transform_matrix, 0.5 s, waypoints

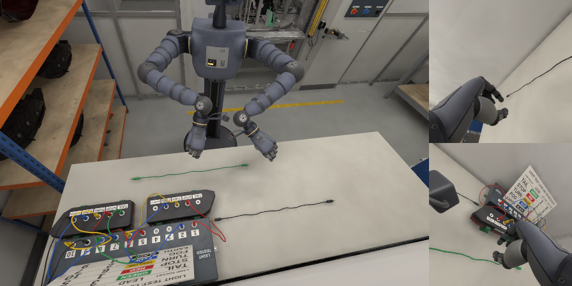R 666 -63 188, 0 -14 -99, 100 -5 0, 6, tips 15 31 124, 15 62 126, 6 43 74, -10 40 66, -21 39 59. L 663 262 187, 4 53 -84, -81 -47 -34, 6, tips 15 -31 125, 15 -62 125, 7 -43 74, -10 -40 66, -21 -39 59. Base. Camera 1150 -12 908, -61 3 -79, -4 100 6
right matrix: 0.047 0.999 -0.005 0.666 0.989 -0.048 -0.137 -0.063 -0.138 0.002 -0.990 0.188; gripper: 0.006; thumb: 0.015 0.031 0.124; index: 0.015 0.062 0.126; middle: 0.006 0.043 0.074; ring: -0.010 0.040 0.066; little: -0.021 0.039 0.059
left matrix: 0.580 -0.814 0.038 0.663 -0.700 -0.474 0.534 0.262 -0.417 -0.336 -0.844 0.187; gripper: 0.006; thumb: 0.015 -0.031 0.125; index: 0.015 -0.062 0.125; middle: 0.007 -0.043 0.074; ring: -0.010 -0.040 0.066; little: -0.021 -0.039 0.059
base: 0.000 0.000 0.000

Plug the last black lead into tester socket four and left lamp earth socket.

right matrix: 0.048 0.999 -0.001 0.665 0.989 -0.047 -0.139 -0.062 -0.138 0.006 -0.990 0.189; index: 0.016 0.063 0.126
left matrix: 0.581 -0.813 0.040 0.662 -0.700 -0.474 0.534 0.263 -0.415 -0.338 -0.845 0.188; gripper: 0.007; thumb: 0.015 -0.031 0.124
base: 0.000 0.000 0.245
